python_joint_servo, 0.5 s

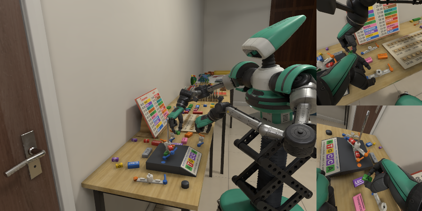R joints 67 40 -62 104 -129 66 -137, 557 -55 91, -6 16 -99, 95 31 0, 5, tips 15 33 124, 15 61 125, 7 45 63, -10 43 56, -22 42 51. L joints 55 42 -61 123 55 -59 46, 413 -30 87, -23 -38 -90, -85 53 -1, 17, tips 15 -24 124, 15 -70 125, 6 -43 74, -10 -40 66, -22 -39 59. Torso joints 213. Base. Camera 855 967 519, -18 -95 -25, -98 20 -4
right.servo_j([1.166, 0.701, -1.082, 1.815, -2.246, 1.154, -2.397])
right.gripper.move(0.005)
right.move_thumb(0.015, 0.033, 0.124)
right.move_index(0.015, 0.061, 0.125)
right.move_middle(0.007, 0.045, 0.063)
right.move_ring(-0.010, 0.043, 0.056)
right.move_little(-0.022, 0.042, 0.051)
left.servo_j([0.958, 0.736, -1.062, 2.143, 0.968, -1.028, 0.808])
left.gripper.move(0.017)
left.move_thumb(0.015, -0.024, 0.124)
left.move_index(0.015, -0.070, 0.125)
left.move_middle(0.006, -0.043, 0.074)
left.move_ring(-0.010, -0.040, 0.066)
left.move_little(-0.022, -0.039, 0.059)
torso.move(0.213)
base.move(0.000, 0.000, 0.000)

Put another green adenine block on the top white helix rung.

right.servo_j([1.164, 0.706, -1.080, 1.818, -2.244, 1.150, -2.398])
right.gripper.move(0.000)
right.move_thumb(0.016, 0.043, 0.121)
right.move_index(0.017, 0.051, 0.121)
right.move_ring(-0.010, 0.043, 0.055)
left.servo_j([0.960, 0.732, -1.064, 2.143, 0.964, -1.033, 0.811])
left.gripper.move(0.018)
left.move_middle(0.006, -0.044, 0.074)
left.move_little(-0.021, -0.039, 0.059)
base.move(0.000, -0.001, -0.001)
